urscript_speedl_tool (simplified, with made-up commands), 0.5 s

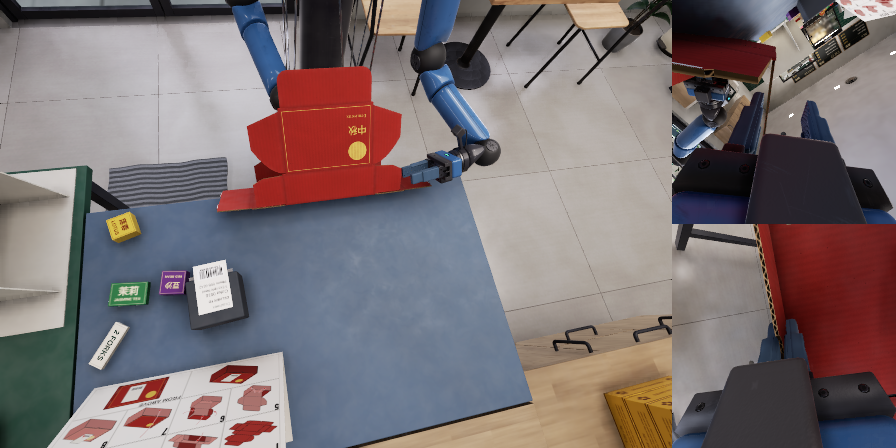R 48 853 463, 49 65 -59, 13 -72 -68, 7. L 283 720 388, -94 9 -31, 16 -70 -70, 44. Base. Camera 843, 11 94 32, 99 -11 0

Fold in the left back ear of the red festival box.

right: speedl(in_tool([0.000, 0.000, 0.000, -0.03, 0.00, 0.00]), a=5)
right: rq_move(254)
left: speedl(in_tool([-0.012, 0.005, 0.072, 0.04, -0.05, 0.02]), a=5)
left: rq_move(4)
set_base([0.000, 0.000, 0.000])
